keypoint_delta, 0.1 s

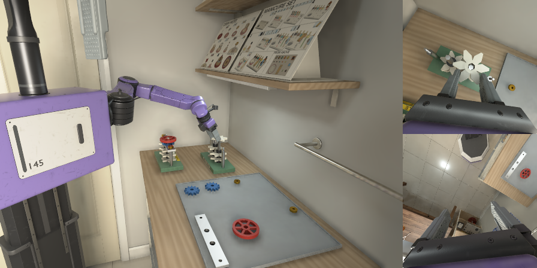R -148 -9 241, 0 100 0, 55 0 84, 94. L 76 398 1191, 44 86 25, 50 -1 -87, 46. Base. Camera 572, 0 30 95, 100 -1 0

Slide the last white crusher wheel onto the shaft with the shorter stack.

R500500500 L499504500496499509506499491
